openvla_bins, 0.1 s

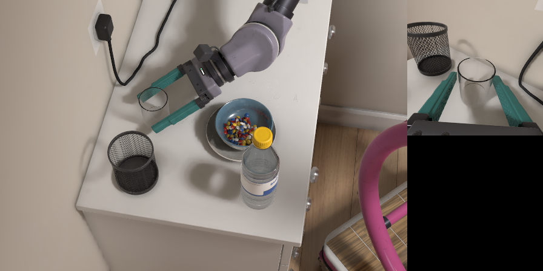R -102 -47 1249, -84 52 13, -40 -77 50, 69. Camera 1933, -4 -52 -86

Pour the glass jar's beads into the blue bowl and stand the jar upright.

128 128 128 128 128 128 230
